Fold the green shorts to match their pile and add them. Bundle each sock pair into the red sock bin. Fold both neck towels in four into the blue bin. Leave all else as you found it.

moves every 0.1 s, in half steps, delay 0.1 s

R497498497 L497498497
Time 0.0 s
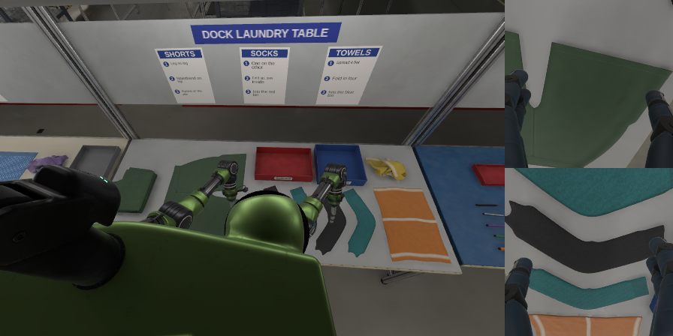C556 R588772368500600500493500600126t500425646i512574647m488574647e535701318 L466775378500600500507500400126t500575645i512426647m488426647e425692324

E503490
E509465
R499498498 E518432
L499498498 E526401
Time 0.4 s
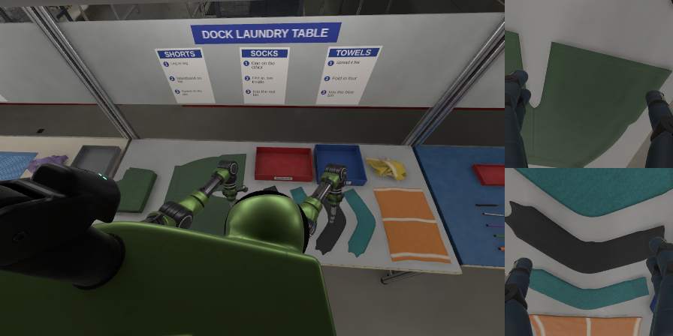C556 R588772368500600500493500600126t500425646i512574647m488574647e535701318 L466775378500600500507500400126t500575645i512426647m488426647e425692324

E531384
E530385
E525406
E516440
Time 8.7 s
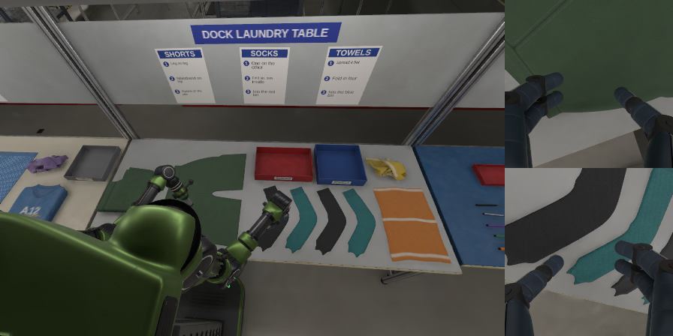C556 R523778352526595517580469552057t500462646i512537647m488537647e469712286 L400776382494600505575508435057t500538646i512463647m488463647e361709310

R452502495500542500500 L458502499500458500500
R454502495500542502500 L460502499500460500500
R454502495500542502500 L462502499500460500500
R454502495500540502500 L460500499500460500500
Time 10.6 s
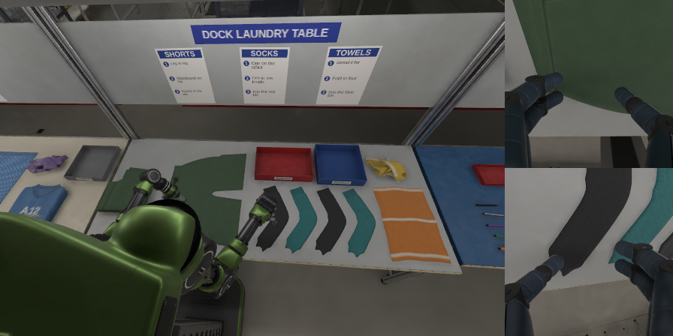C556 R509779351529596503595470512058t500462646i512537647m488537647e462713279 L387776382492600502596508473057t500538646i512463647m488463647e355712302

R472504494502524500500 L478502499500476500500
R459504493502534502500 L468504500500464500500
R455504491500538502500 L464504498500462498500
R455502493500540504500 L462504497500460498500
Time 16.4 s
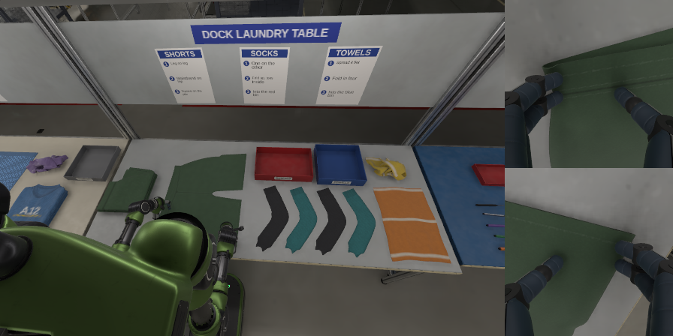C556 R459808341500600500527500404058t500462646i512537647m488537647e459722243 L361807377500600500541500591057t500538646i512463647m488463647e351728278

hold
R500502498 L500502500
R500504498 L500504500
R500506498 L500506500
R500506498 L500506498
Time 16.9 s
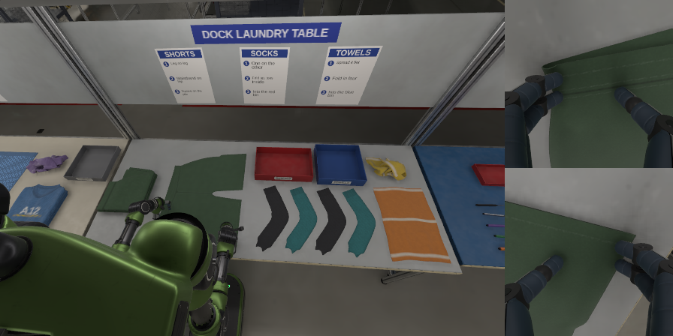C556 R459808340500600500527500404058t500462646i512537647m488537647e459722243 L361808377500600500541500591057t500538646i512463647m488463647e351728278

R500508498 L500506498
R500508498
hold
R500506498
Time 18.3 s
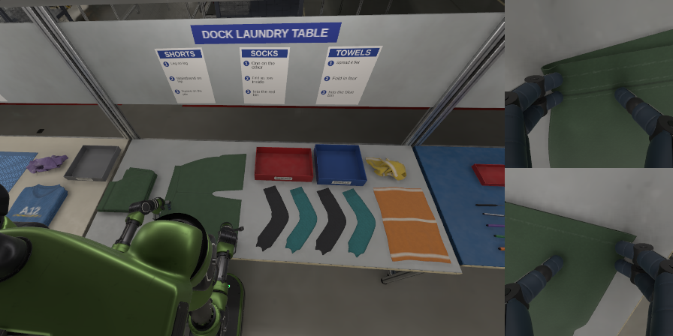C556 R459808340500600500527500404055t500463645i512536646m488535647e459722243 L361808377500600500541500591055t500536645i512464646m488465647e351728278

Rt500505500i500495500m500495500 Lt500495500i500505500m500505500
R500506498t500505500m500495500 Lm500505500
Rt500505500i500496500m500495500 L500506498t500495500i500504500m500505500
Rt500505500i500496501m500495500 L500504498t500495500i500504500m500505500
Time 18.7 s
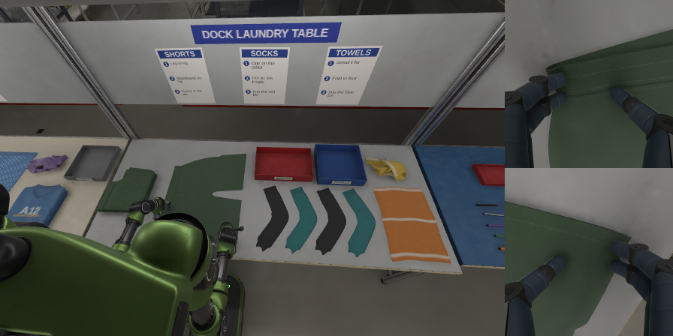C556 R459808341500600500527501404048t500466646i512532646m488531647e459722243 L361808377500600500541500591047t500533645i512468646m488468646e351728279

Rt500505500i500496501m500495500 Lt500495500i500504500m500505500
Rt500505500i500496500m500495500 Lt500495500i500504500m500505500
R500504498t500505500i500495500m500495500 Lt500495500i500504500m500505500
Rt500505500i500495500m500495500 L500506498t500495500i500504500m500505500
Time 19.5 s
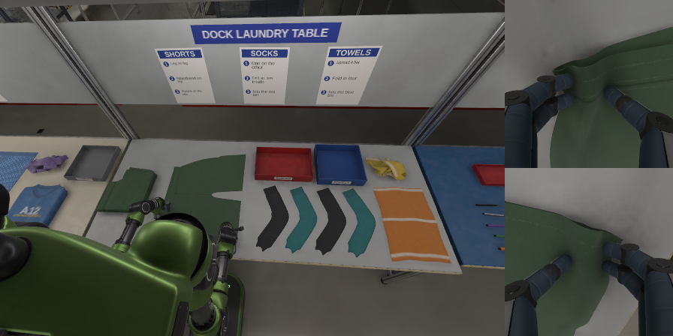C556 R459808341499600501527501404031t500473646i512522646m488520647e459722243 L361808377500600500541500591030t500524646i512476646m488477647e351728278

Ri500495500 Lt500494500i500505500m500506500
Ri500495500m500494500 Lt500494500i500505500m500506500
Ri500495500m500494500 Lt500494500i500504500m500505500
R502504498i500495500m500494499 Lt500493499i500504500m500505500
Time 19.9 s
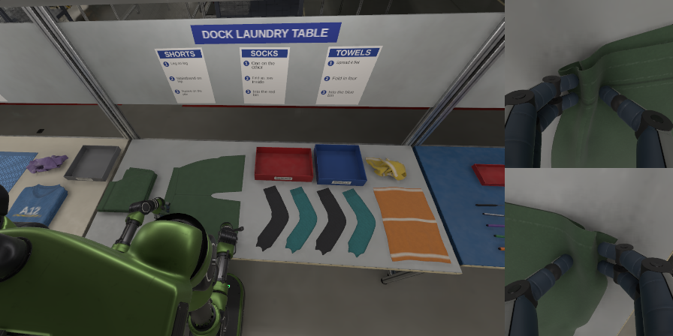C556 R459808341499600501527501404025t500473646i512517646m488515647e459722243 L361808377500600500541500591019t500519646i512482646m488483647e351728278

Ri500495500m500494499 Lt500493499i500504500m500506500
R500506498i500496500m500495500 L498506498t500494500i500504501
Ri500496500m500495500 Lt500494500i500504501m500505500
Ri500496500m500495500 Lt500494500i500504501m500505500
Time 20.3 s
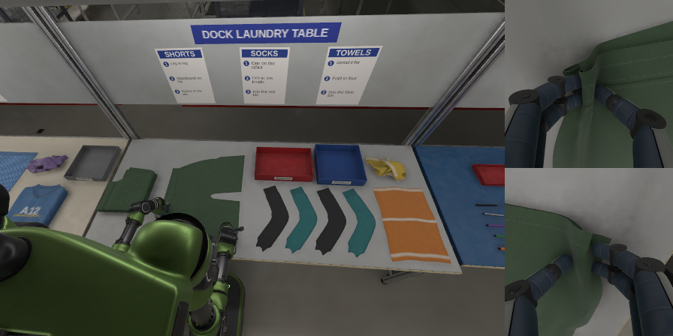C556 R459808341499600501527501404020t500473646i512511646m488510646e459722243 L361808377500600500541500591010t500514646i512486646m488488647e351728278

Ri500496501m500495500 Lt500493499i500505500m500506500
Ri500496501m500495500 Lt500498499i500506500m500506500
Ri500495500m500494500 Li500506499m500507499
Ri500494500 L500506498i500506500m500502499
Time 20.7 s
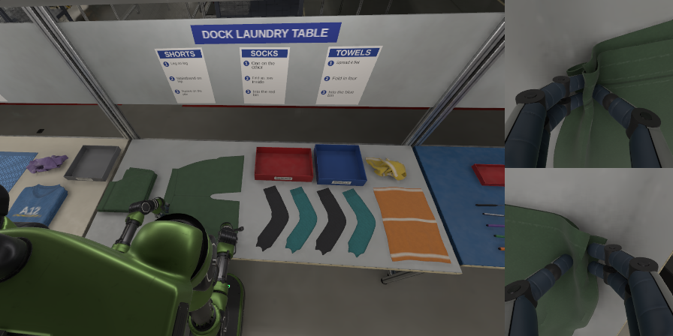C556 R459808340499600501527501404015t500473646i512506647m488505647e459722243 L361808377500600500541500591004t500512647i512490647m488491648e351728278

R502504498t500501500i500497500m500498500 Li500506500
Rt500512497i500494497m500493496 Li500506500
R502506498t500521492i500488493m500486492 Lt500488495i500507496m500509496
Rt500527488i500483490m500481489 Lt500479489i500514492m500517492
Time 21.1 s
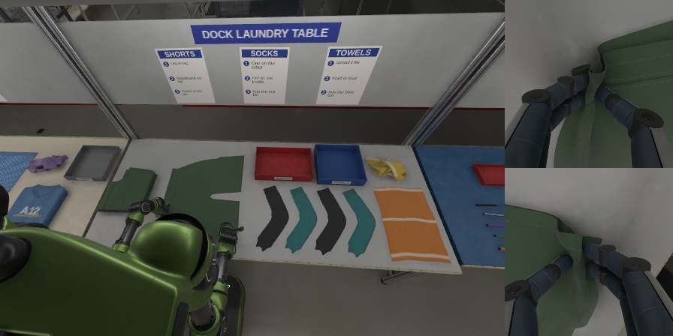C556 R459808340499600501527501404005t500477645i512500645m488499646e459722243 L361808377500600500541500591004t500513647i512494648m488491647e351728278

Rt500523490 L500504498t500472484i500519489m500523489
R500504498t500521491
L498504498m500521490
hold
R502506498 L498506498
hold
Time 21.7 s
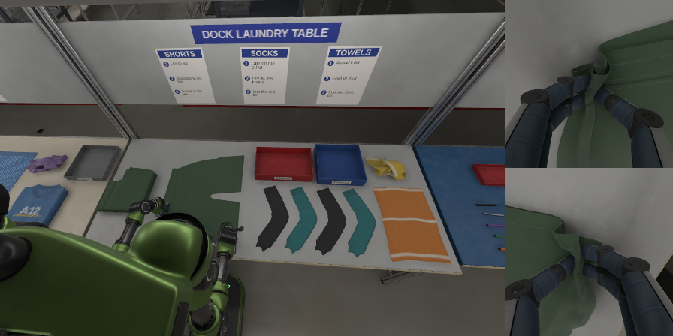C556 R459809341499600501527501404000t500481643i512499644m488498645e459722243 L361808377500600500541500591002t500512646i512494646m488493647e351728278

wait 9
R500504498
hold
hold
R502506498
hold
hold
hold
hold
hold
hold
hold
hold
R500494496 L498496496
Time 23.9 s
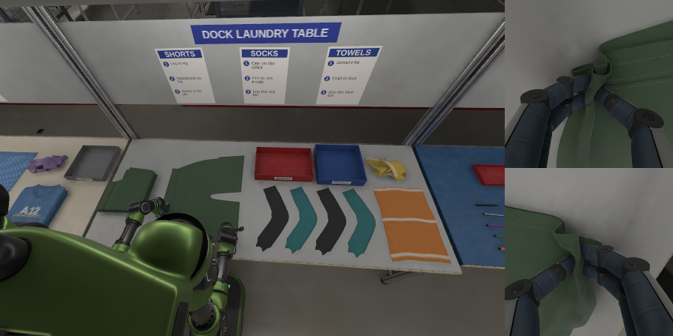C556 R459809341499600501527501404000t500481643i512499644m488498645e459722243 L361808377500600500541500591001t500512646i512494646m488493647e351728278

R500480494498500498500 L498488494
R501468492 L497480492
R501458492 L499474490
R501452492500500498500 L499472486
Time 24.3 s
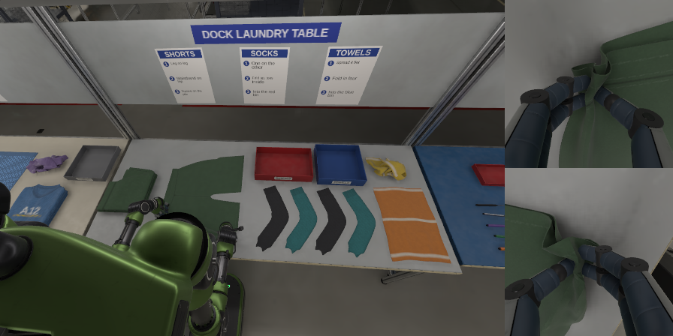C556 R459805340500600500527500404000t500482643i512497644m488497644e459721241 L361806376500600500541500591001t500512646i512494646m488493647e351728277

R499446490 L499470484
R499440488 L499468480
R499434486 L499464478
R499430486 L498464474
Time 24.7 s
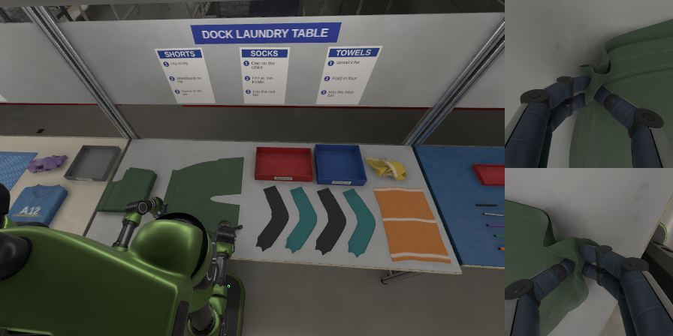C556 R459795338501600500527500404000t500482643i512497644m488497644e459719238 L361801373500600500541500591001t500512646i512494646m488493647e351727273

R499426486 L498462472
R499426486 L498464472
R499426488 L498464474
R499428490 L499464478
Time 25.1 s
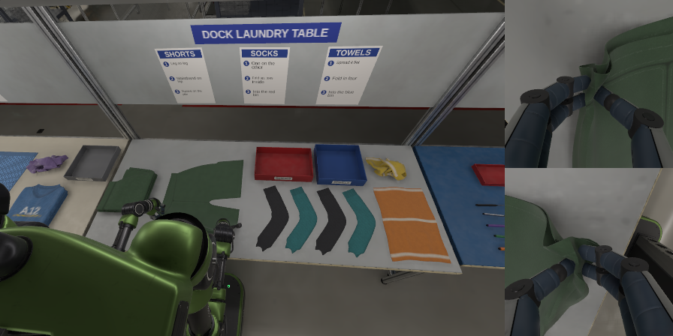C556 R459783336501600500527500404000t500482643i512497644m488497644e459718234 L361795369500600500541500591001t500512646i512494646m488493647e351726268

R500432496 L499466480
R500436500 L499468482
R500438504 L499470484
R501440508 L499470486
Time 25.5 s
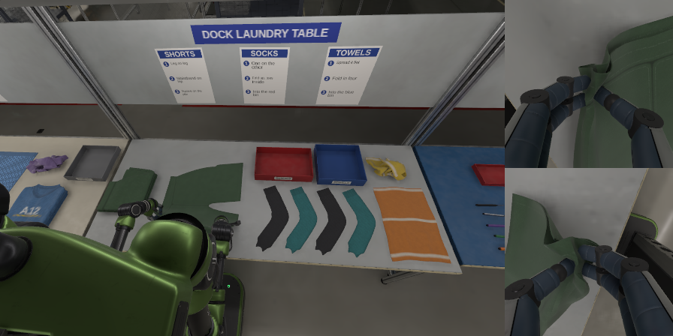C556 R459773336501600500527500404000t500482643i512497644m488497644e459717233 L361790366500600500541500591001t500512646i512494646m488493647e351726264

R501440510 L497470488
R501444514 L497470488
R501444516 L497472488
R501446520 L499474490
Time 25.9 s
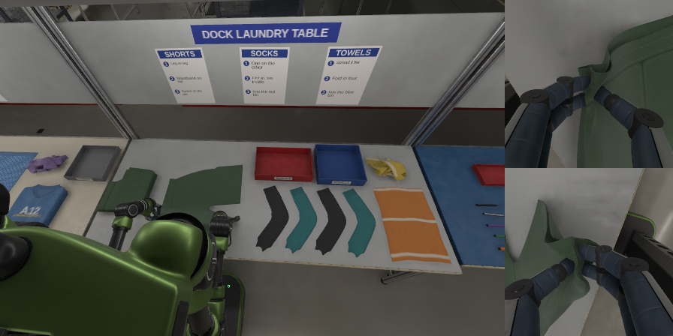C556 R459763338501600500527500404000t500482643i512497644m488497644e460719236 L360785364500600500541500591001t500512646i512494646m488493646e351725262

R501450522 L499476492
R501464516 L500482494
L500490496
hold
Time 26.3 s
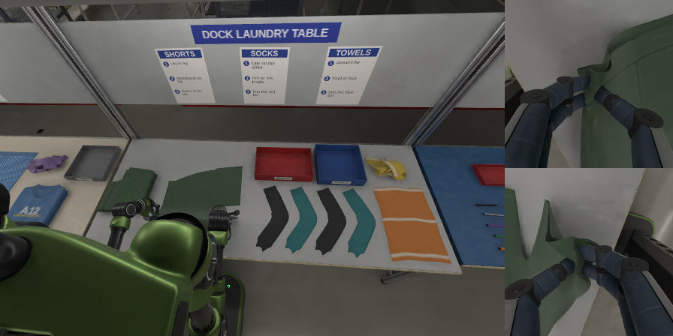C556 R459757341501600500527500404000t500482643i512497644m488497644e460721241 L360782363500600500541500591001t500512646i512494646m488493646e351725261

hold
hold
hold
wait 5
B505500500
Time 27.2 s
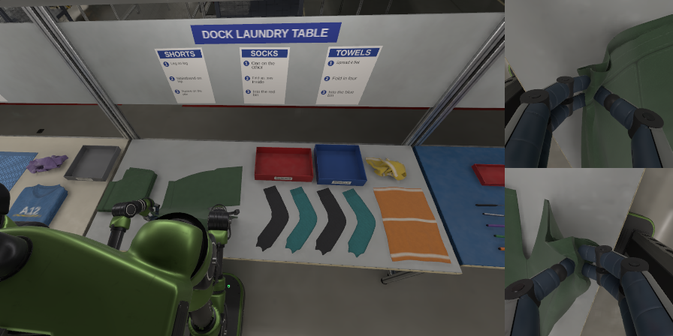C556 R459757341501600500527499404000t500482643i512497644m488497644e460721241 L360782363500600500541500591001t500512646i512493646m488493646e351725261

B516500500
B531500500
B543500499
B549500499
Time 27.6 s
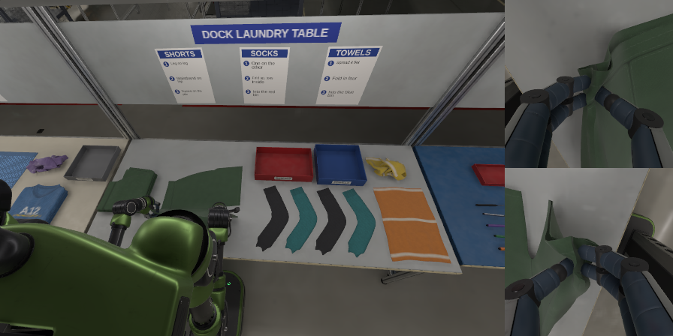C556 R459756346501600500527500404000t500482643i512497644m488497644e460721247 L361781368500600501541499591001t500512646i512493646m488493646e351725267

B546500500
B537500500
B522500500
hold
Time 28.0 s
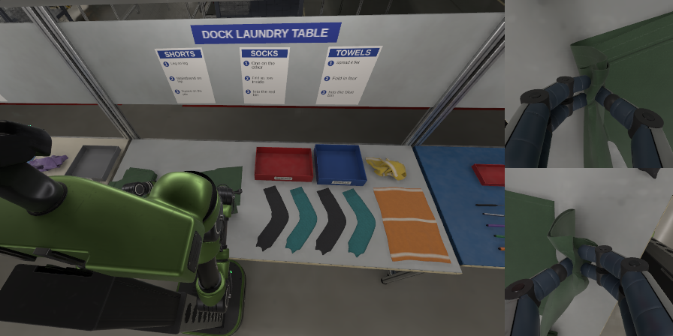C556 R461757370501600499527499404000t500482643i512497644m488497644e462721267 L363782392500600499541501591001t500512646i512493646m488493647e353725288

hold
hold
hold
hold
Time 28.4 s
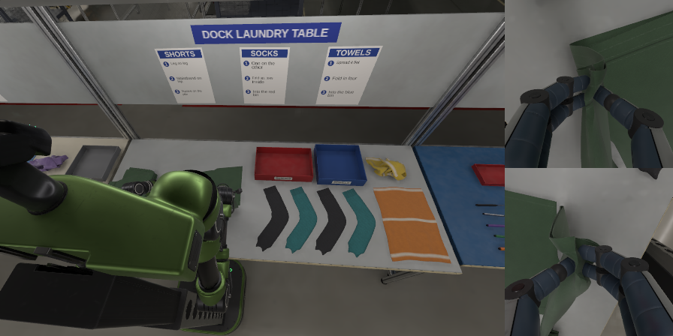C556 R461756366501600500527500404000t500482643i512497644m488497644e462721267 L362781388500600500541500591001t500512646i512493646m488493647e353725288

hold
hold
hold
hold
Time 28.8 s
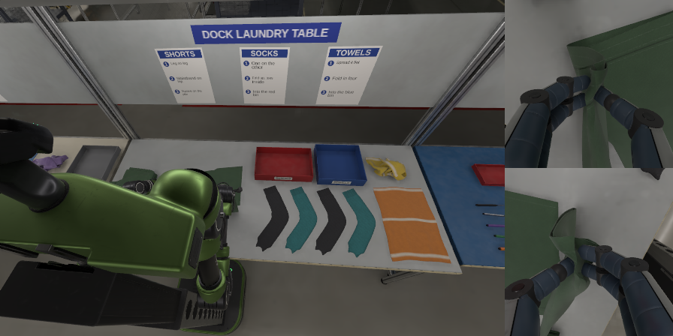C556 R461757369501600499527499404000t500482643i512497644m488497644e462721268 L362782391500600499541500591001t500512646i512493646m488493647e353725288

hold
R500500524498500500500 L500500504
R500502552 L499504512498500500500
R501502574496500498500 L499506516496500502500
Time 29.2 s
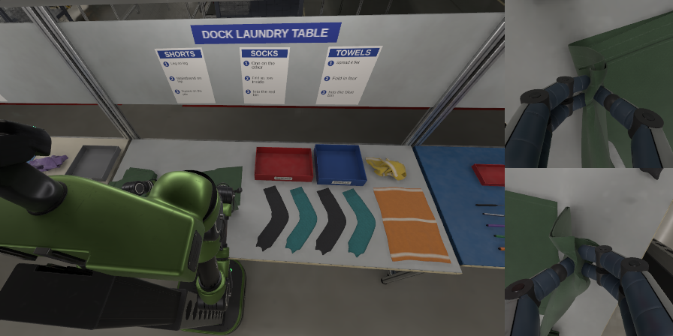C556 R461757369501600499527499404000t500482643i512497644m488497644e462722271 L362782390500600500541500591001t500512646i512493646m488493647e353725289

R502502580496500498500 L499508518
R502502580496500498500 L499508518496500502500
R501504578496500500500 L499508518496500502500
R501506576496500500500 L499508518494500502500
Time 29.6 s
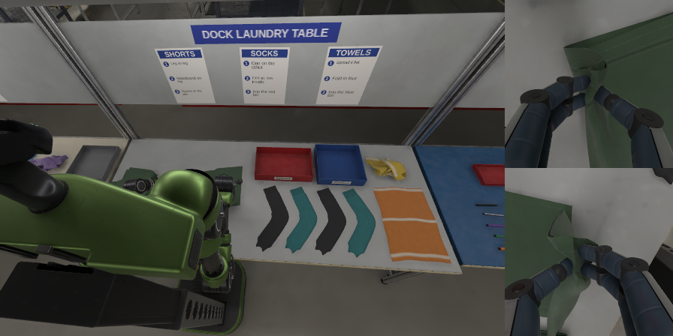C556 R461758382501600497527496404000t500482643i512497644m488497645e463726287 L362783393499600498541503591001t500512646i512493646m488493647e353726293

R501510576496500498500 L499508518494500502500
R501516576 L501510520494500502500
R501524576496500498500 L502512522494500502500
R501534576 L502516524494500502500
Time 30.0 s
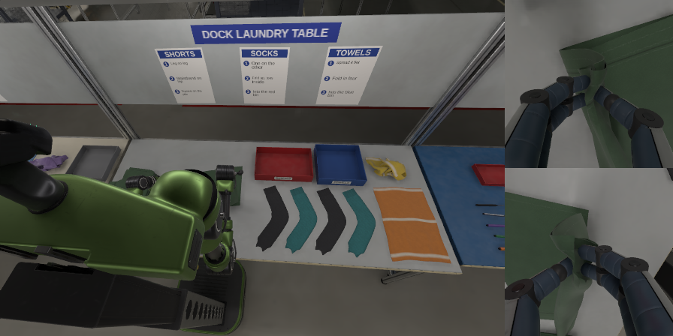C556 R462760395502600494527494404000t500482643i512497644m488497645e463728301 L362785397498600494541506591001t500512646i512493646m488493647e353727298

R503542576496500498500 L502516526494500502500
R503550576 L502518528494500504500
R503554574498500498500 L502520526494500504500
R501558572498500498500 L500520528494498504500
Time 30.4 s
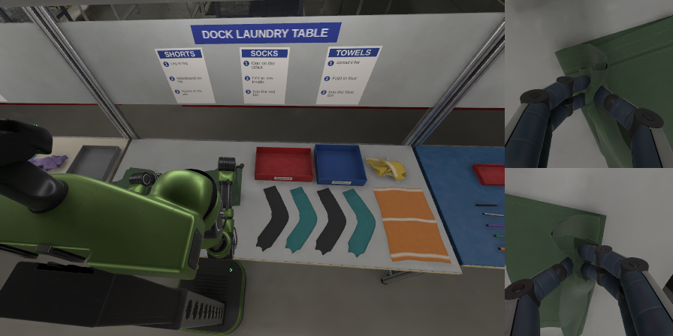C556 R462767408502600491527491404000t500482643i512497644m488497645e464728313 L363788401496599491541510591001t500512646i512493646m488493647e353728305

R501558568498500498500 L502520526494498502500
R502558564498500498500 L502520524494500502500
R502556560498500498500 L502520522494500502500
R502552554498500498500 L501522520494500502500
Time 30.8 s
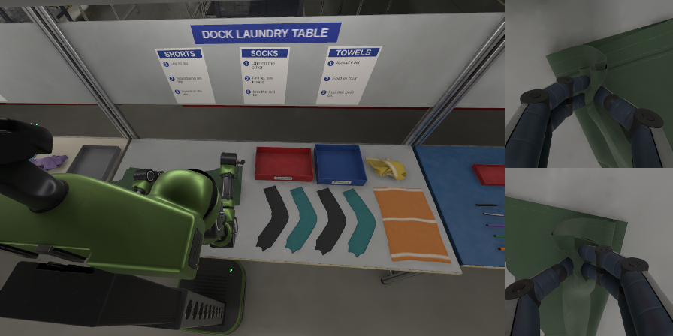C556 R463777419503599489527488405000t500482643i512497644m488497645e464726324 L363791406494599487540515590001t500512646i512493646m488493647e353728312

R502550552498500500500 L499520520496500502500
R501550548498500500500 L499522520496500502500
R501552546498500500500 L499520520496500502500
R501552544498500498500 L501522518494500502500
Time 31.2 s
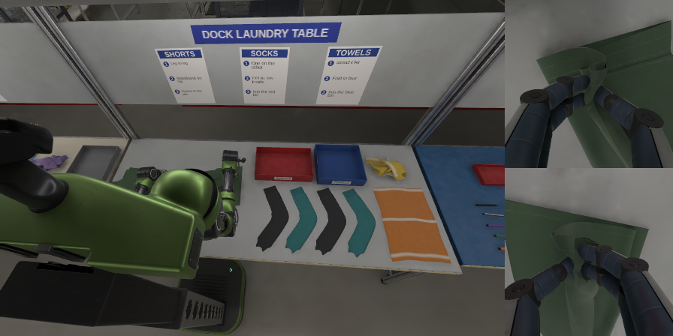C556 R463786428504599486527486405000t500482643i512497644m488497645e464723333 L363795409493598484540518590001t500511646i512493647m488493647e354728317

R501552544498500498500 L501522516494500502500
R501552540498500498500 L501524516494500502500
R501552538 L501524516496500502500
R500552534498500498500 L501524516496500502500
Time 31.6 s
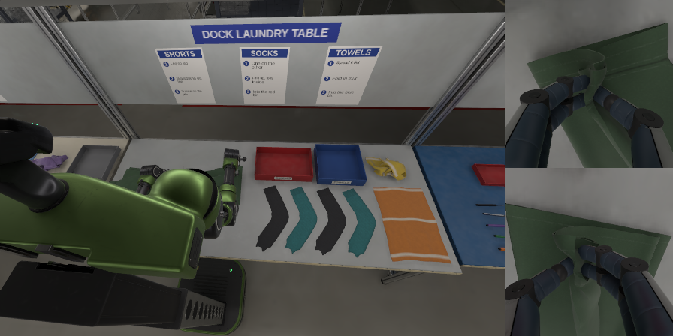C556 R463795435504599484527484405000t500482643i512497644m488497645e464719343 L363799412492598480540521589001t500511645i512493647m488493647e354727323

R502550530 L499522512496500502500
R501536520 L499516508
hold
hold
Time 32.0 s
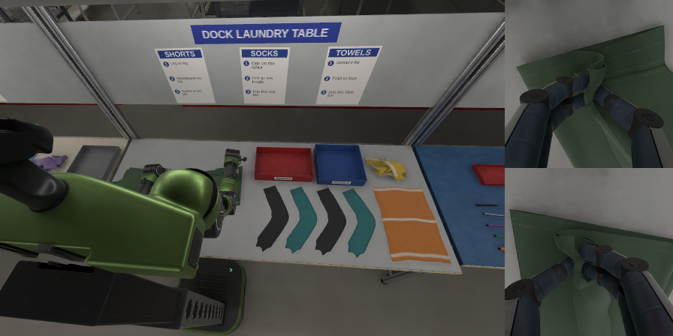C556 R463803440505598483527482405000t500483643i512497644m488497645e464715351 L363803414490597478539524589001t500511645i512493647m488493647e354727326

L500498498
hold
hold
hold
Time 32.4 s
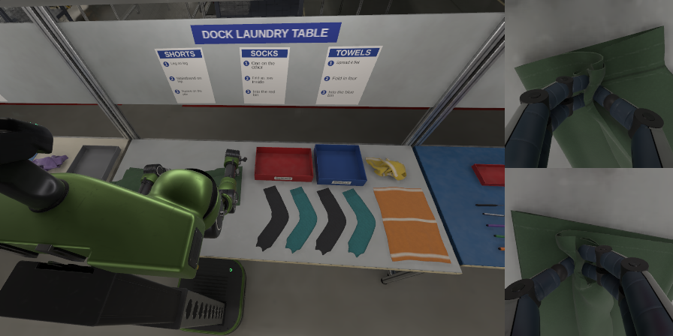C556 R463803440505599484527483405000t500483643i512497644m488497645e464715351 L363803414490597478539524589001t500511645i512493647m488493647e355727326

hold
hold
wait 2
R502496496
R501478484500502500500 L500494494
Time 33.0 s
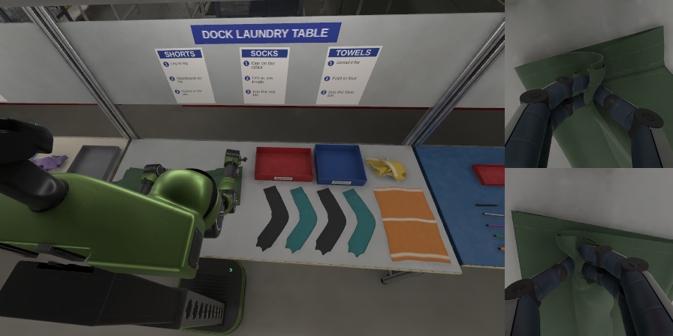C556 R463803440505599484527483405000t500483643i512497644m488497645e464715351 L363803414490597478539524589001t500511645i512493647m488493647e355727326

R500458472 L499488490
R499444460 L499484486
R499440452 L499484484
R498440448 L499486484500502500500
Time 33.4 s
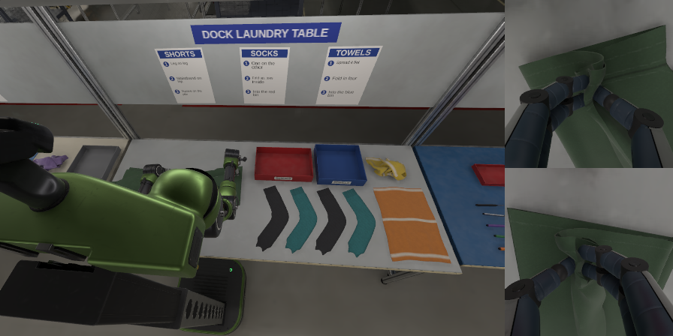C556 R463796435505599484527483405000t500483643i512497644m488497645e464720342 L363801413490597478539524589001t500511645i512493647m488493647e354727324

R498442446 L499488486
R498444446 L499488488
R498446444 L499490490
R498446436 L499492490
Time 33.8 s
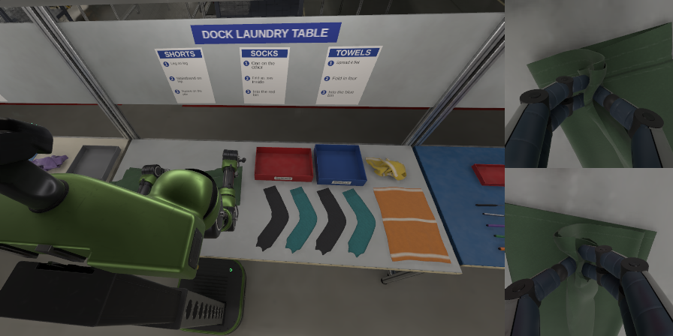C556 R463786427505599484527483405000t500483643i512497644m488497645e464724332 L363799411490597478540524588001t500511645i512493647m488493647e354727322

R499446428 L499492492
R499448428 L499494492
R498456436 L499494492
R499470456
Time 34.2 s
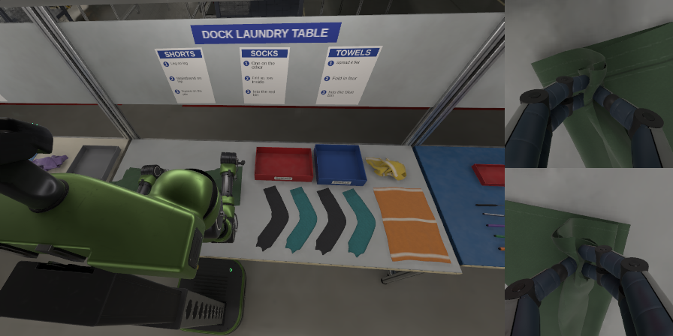C556 R462778416505599484527483405000t500483643i512497644m488497645e464726321 L363798410490597478540524588001t500511645i512493647m488493647e354728321

R498484474
R499496490 L500500500
R500506498498500500500 L500502500
R500514504 L500502500
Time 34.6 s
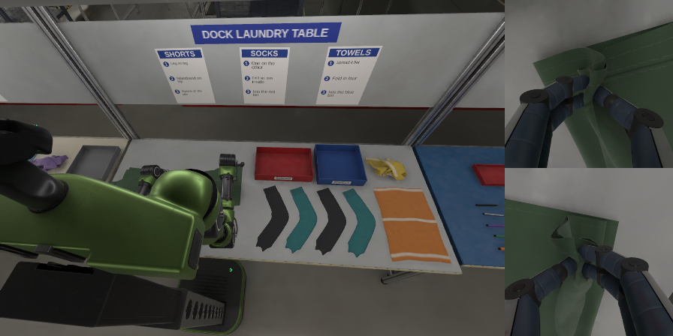C556 R462777413505599484527483405000t500483643i512497644m488497645e463727319 L363798410490597478540524588001t500511645i512493647m488493647e354728321

R503522510498500500500 L500504500
R503528516 L500504502
R502536522 L500506504
R502544530498500500500 L500508504
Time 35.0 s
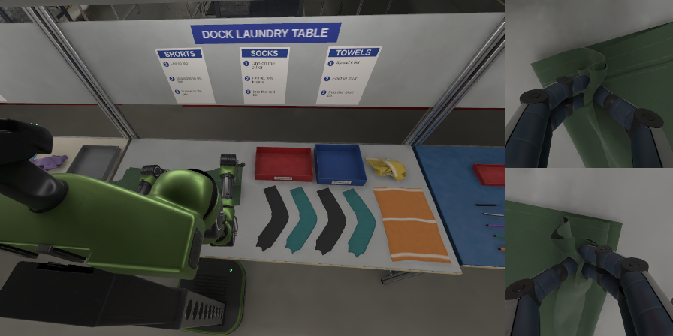C556 R462780415505598482527482405000t500483643i512497644m488497645e464726321 L363799410490597478540524588001t500511645i512493647m488493647e354728322

R503554538 L500510506
R503564550498500498500 L500510506
R504574558 L501512508
R505584570 L501514510
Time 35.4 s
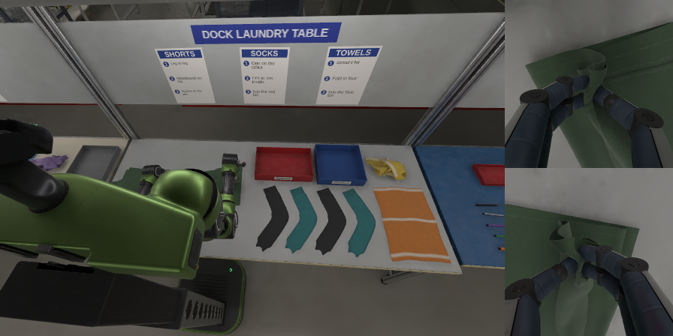C556 R463791423505598481527480406000t500483643i512497644m488497645e464724331 L363801412490597478540524588001t500511645i512493647m488493647e354727323

R505586576500500500500 L501514510
R504564558500500500500 L500510506
R502534532
hold
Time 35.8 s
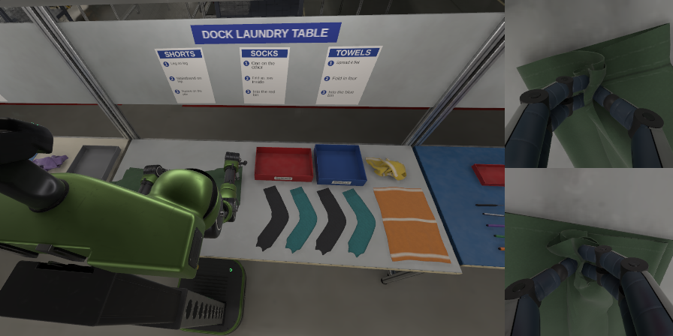C556 R464803433505598479527479406000t500483643i512497643m488497645e464718345 L363803413490597478540524588001t500511645i512493647m488493647e354727325

hold
hold
hold
L498500500
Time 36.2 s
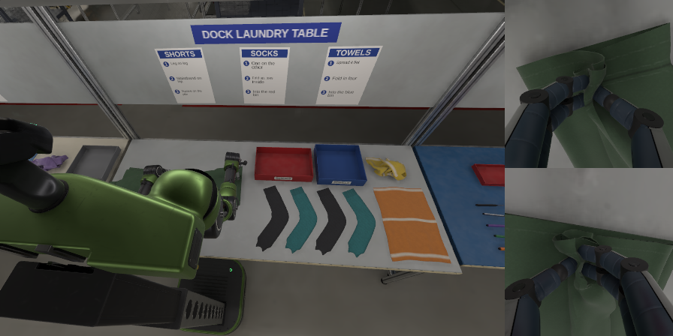C556 R464803433505598480527480406000t500483643i512497643m488497645e464718345 L363803413490597478540524588001t500511645i512493647m488493647e354727325

R499486490 L498494496
R500460470502500500500 L497486488502500500500
R498436448504500500500 L498476478504500500500
R498422436506500502500 L498472472
